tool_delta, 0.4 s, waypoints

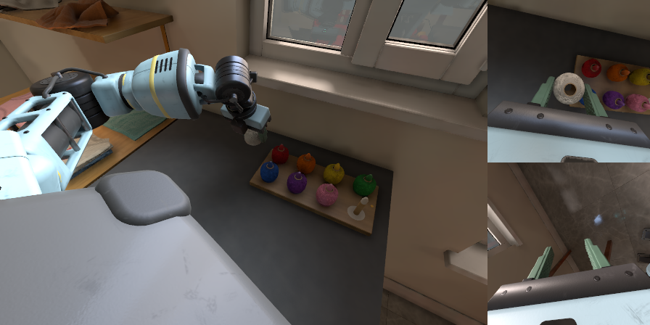R 393 609 -224, 34 87 34, -64 48 -60, 60. L 28 380 482, 24 90 35, 84 -1 -54, 53. Base. Head 46 46. Camera 1264, 0 72 70, 100 0 0

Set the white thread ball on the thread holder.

R500500500 L497659500485500532497 B500500500
